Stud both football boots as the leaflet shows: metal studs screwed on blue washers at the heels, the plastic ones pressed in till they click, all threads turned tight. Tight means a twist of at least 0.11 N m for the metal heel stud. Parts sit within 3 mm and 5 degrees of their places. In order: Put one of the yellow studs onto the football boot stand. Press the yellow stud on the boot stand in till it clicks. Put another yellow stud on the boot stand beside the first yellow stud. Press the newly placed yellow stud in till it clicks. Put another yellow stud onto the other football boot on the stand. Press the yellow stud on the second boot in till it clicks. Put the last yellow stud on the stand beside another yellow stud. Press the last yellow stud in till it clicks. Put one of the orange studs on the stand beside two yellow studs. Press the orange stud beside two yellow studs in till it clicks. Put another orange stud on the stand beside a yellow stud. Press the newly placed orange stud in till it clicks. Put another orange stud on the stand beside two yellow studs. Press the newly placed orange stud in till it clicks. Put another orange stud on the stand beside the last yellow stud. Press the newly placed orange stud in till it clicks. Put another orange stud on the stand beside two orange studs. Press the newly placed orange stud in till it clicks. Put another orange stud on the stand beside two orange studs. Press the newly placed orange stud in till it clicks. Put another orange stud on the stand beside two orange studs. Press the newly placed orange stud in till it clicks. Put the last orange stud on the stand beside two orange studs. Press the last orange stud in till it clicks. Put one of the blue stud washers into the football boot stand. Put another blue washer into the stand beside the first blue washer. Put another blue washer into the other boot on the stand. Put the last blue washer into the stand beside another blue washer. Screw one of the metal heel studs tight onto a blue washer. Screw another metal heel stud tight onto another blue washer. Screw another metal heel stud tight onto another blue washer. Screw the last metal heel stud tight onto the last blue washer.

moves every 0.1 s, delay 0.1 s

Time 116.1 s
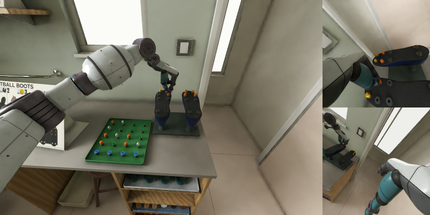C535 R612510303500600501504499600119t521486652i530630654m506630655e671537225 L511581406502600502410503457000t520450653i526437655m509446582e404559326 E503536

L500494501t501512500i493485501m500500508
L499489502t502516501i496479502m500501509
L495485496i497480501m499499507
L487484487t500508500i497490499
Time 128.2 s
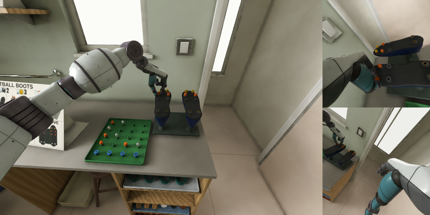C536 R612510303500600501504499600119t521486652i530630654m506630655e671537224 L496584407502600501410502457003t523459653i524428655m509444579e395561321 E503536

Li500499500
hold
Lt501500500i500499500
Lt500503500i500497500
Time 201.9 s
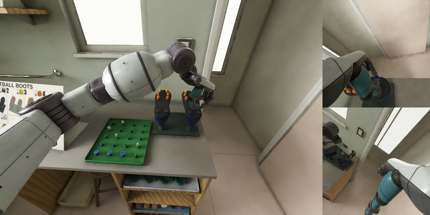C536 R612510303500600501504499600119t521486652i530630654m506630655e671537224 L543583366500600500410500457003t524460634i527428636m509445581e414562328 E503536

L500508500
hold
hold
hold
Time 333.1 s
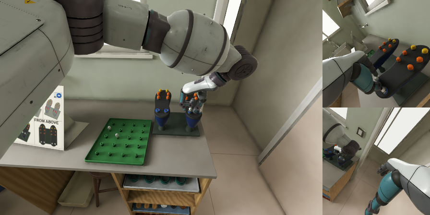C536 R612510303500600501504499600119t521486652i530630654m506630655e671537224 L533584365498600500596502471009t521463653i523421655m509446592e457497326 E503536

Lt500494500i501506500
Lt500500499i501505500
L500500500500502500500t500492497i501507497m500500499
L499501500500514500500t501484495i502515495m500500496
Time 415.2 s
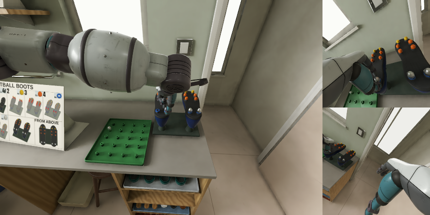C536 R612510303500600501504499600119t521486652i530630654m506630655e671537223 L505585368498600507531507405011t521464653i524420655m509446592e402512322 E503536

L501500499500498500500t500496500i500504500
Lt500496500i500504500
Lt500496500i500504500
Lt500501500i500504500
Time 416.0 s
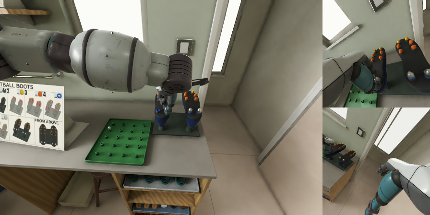C536 R612510303500600501504499600119t521486652i530630654m506630655e671537223 L505585367498600507532507406005t521461653i524426655m509446592e403512322 E503536

L499500501500526500500t502488496i502511496m500500496e469502487
L499500502500539500500m500500496
L499500502500548499500t501484495i502515495m500500496e451511476
L499500502500548499500t500481494i503518493m500500496
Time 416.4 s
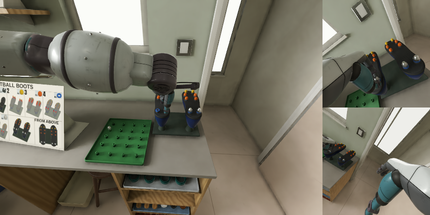C536 R612510303500600501504499600119t521486652i530630654m506630655e671537223 L505585367499600507500507400003t523459653i524427654m509446588e393513318 E503536

L499501502500544499500t500478493i504521492m500500496e465504479
L500501502500540499500t499476491i505524490m500500496e475498483
L500501502499536498500t499473490i505526489m500500496
L501501502499531498500t498473490m500499497
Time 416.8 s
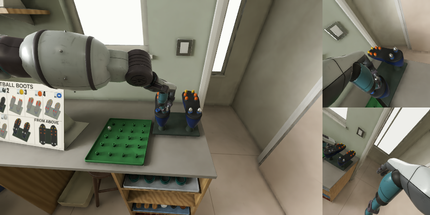C536 R612510303500600501504499600119t521486652i530630654m506630655e671537224 L505584368503600506435506424002t525458653i528427655m509446582e379514310 E503536

L501500502500520498500i499527488m500499498
L499500504500506499500t501473489i495518491e496502498
L498501505500490499500e501493499
L496500507500479500500t503474490i502520491m500499499
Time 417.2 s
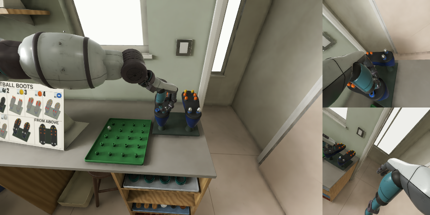C535 R612510303500600501504499600119t521486652i530630654m506630655e671537224 L507584367505600505420507441000t521458652i527433653m509445579e376516309 E503536

L496500507500483500500
hold
L494500508
hold
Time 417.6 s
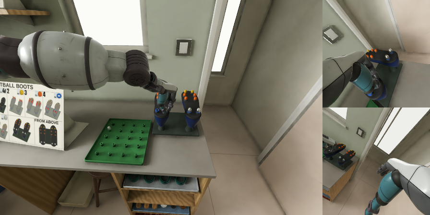C535 R612510303500600501504499600119t521486652i530630654m506630655e670537224 L507585367505600505433507426000t519457652i525433653m509444578e377514310 E503536

L494500508501498500500t504480493i502515493
Lt501493498i500505498
Lt500501500i499500500
Li500499500
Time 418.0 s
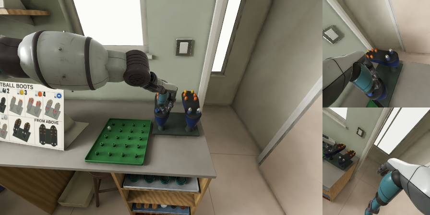C535 R612510303500600501504499600119t521486652i530630654m506630655e671537224 L507584367505600505433507426000t519459652i525432653m509444578e377514310 E503536

Lt500499500
Lt499499499i500501499
Lt499500499i500501499
Lt500503499i500496499m500502503
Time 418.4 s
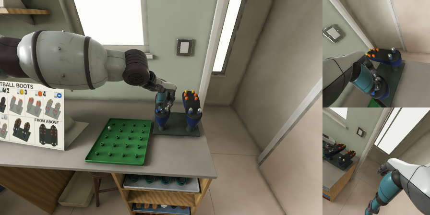C536 R612510303500600501504499600119t521486652i530630654m506630655e671537223 L506584368505600506434507426006t520462653i525427654m509444578e378514309 E503536

Lt501504500i499493500m500500505
Li498492501m500500507
Lt501501501m500500507
Lt501500501i499498501m499499505
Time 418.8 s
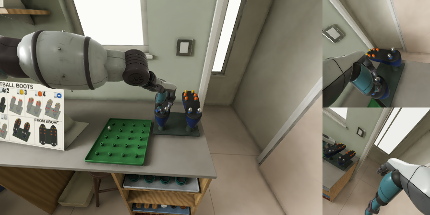C536 R612510303500600501504499600119t521486652i530630654m506630655e671537224 L506584368504600506434507425013t520465652i523419654m509445585e377514309 E503536

Lm499500503
L500500500m500500503
Lm500500503
hold
Lm500500502
hold
Lm500501501
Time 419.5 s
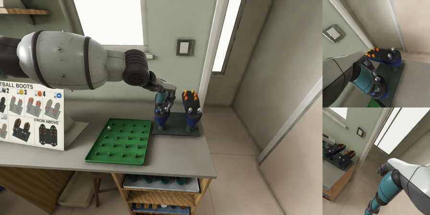C536 R612510303500600501504499600119t521486652i530630654m506630655e671537223 L506585368504600506434507425014t521465653i523418655m509445592e377514309 E503536

L500499500t500502500i500499500m500501501
L500494500i500498500
L499487500
L493480500
L483478501500498500500e488488487
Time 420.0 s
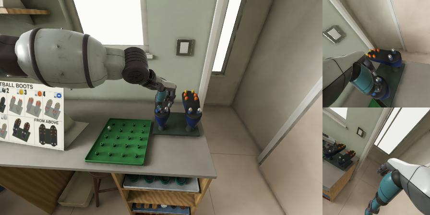C536 R612510303500600501504499600119t521486652i530630654m506630655e671537223 L506583368504600506434507425015t521467653i523417655m509446593e377513308 E503536

L468482502499495500500
L456489502499492500500
L448495502499490500500e466504471
L446498503499489500500e468504470
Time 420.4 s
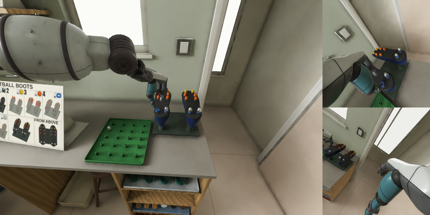C536 R612510303500600501504499600119t521486652i530630654m506630655e671537224 L496575368504600505437507422016t521467653i523417655m509446593e368510301 E503536

L447504503499487501500e471507472
L448511503499486501500e473510473
L451520503498485501500e476512476
L453526503498485501500e479516479
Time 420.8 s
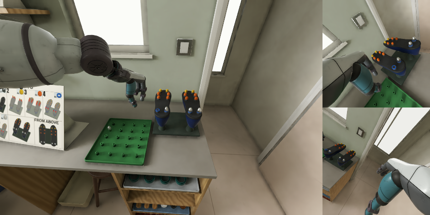C536 R612510303500600501504499600119t521486652i530630654m506630655e671537224 L472576370503600505454506412016t521467653i523417655m509446593e356514289 E503536

L455530503499485501500e482516481
L456532502499486502500e485516483
L457532502499486501500e486515483
L457533502499487501500
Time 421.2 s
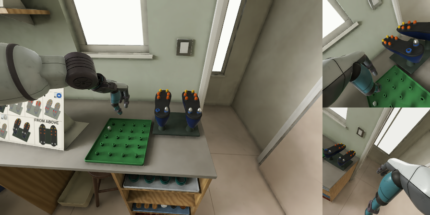C536 R612510303500600501504499600119t521486652i530630654m506630655e671537223 L452588371502600503474504404016t521467653i523417655m509446593e348520280 E503536

L459532502500489501500
L462531502500490501500
L471528501499493501500
L480524501499495501500e496505494
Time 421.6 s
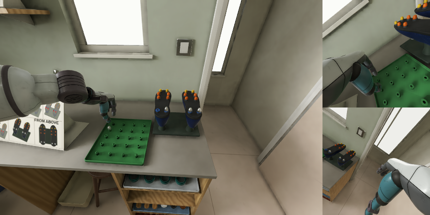C536 R612510303500600501504499600119t521486652i530630654m506630655e671537223 L435601372501600503490503401016t521467653i523417655m509446593e342528273 E503536

L490520501
L496516501
L499512500
L500508500
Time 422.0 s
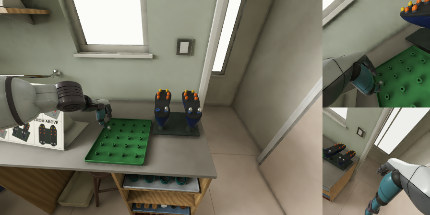C536 R612510303500600501504499600119t521486652i530630654m506630655e671537224 L430610372500600502495502400016t521467653i523417655m509446593e341530271 E503536

L500504500
hold
hold
hold
hold
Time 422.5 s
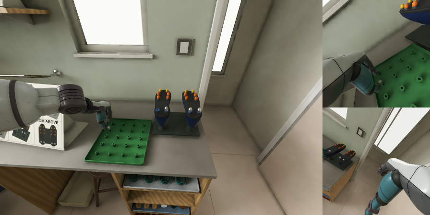C536 R612510303500600501504499600119t521486652i530630654m506630655e671537224 L429612372500600502495502400016t521467653i523417655m509446593e341530272 E503536

L500507500500501500500t501498500i500501500
L500514500500502500500t501494499i501505499m500500499
L500516500500503500500t500498500i500501500m500500501
L500513500500503500500i500501500
L500509500t500502500m500500501
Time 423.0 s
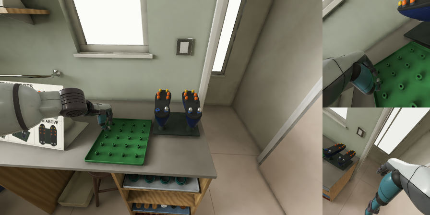C536 R612510303500600501504499600119t521486652i530630654m506630655e671537224 L430615372500600502493502400011t522464653i524419654m509446592e341532272 E503536

L500506500500501500500t500501500
L500504500
hold
hold
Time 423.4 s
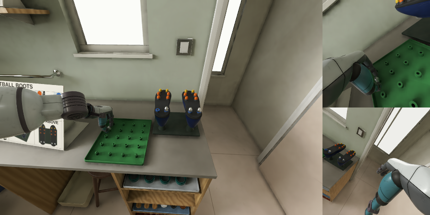C536 R612510303500600501504499600119t521486652i530630654m506630655e671537224 L430619372500600502490502401013t521465653i523419655m509446593e342533272 E503536

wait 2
Lt500497500i500503500
Lt500495500i500504500
L499500500i500504500
Lt500496500i500504500
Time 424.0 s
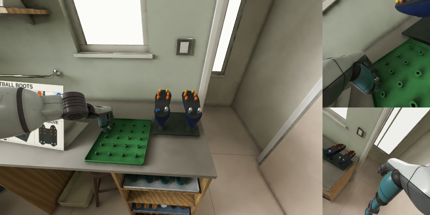C536 R612510303500600501504499600119t521486652i530630654m506630655e671537224 L430619372500600502490502401009t521463653i523421655m509446593e342533272 E503536

Lt500496500i501504500
Lt500496500i501504500
Lt500498499i500502499m500500499
Lt501491497i501509497m500500497
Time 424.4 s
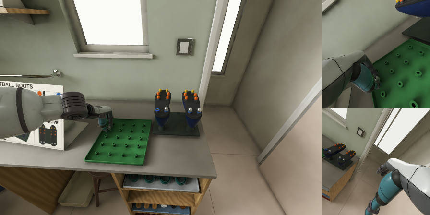C536 R612510303500600501504499600119t521486652i530630654m506630655e671537224 L429619372500600502490502401004t521459653i524425655m509446593e341533272 E503536

Lt501484495i502515495m500501496
Lt502482494i503517494m500500496
Li503517494m500500496
Lm500500496
